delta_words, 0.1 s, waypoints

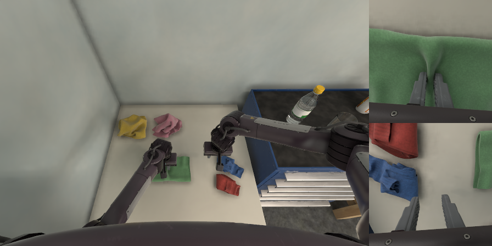R 135 732 337, 0 99 14, -100 0 0, 35. L -91 826 318, 0 100 0, -100 0 0, 12. Base. Head 0 54. Camera 1644, 0 81 58, 100 0 0

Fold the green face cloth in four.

R right 0 tipaway 0 L left 1 down 4 near 1 tipaway 0 close 6 B500501500 E502499
